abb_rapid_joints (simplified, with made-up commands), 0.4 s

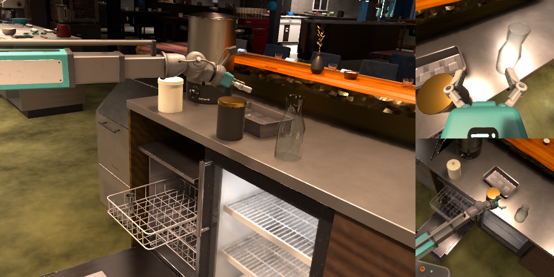R joints 39 115 103 -31 -25 -147, 704 -584 1026, 56 -74 -37, -79 -61 0, 69. Torso joints 771. Camera -474 -1012 1298, 85 40 -34, 45 -89 5
MoveAbsJ [39.0,115.3,103.5,-30.9,-25.3,-146.7], v10, fine, tool0;
g_MoveTo 68.9;
Set_torso [770.7];

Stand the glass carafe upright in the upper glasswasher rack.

MoveAbsJ [44.1,134.2,122.6,-34.2,-23.8,-143.8], v300, fine, tool0;
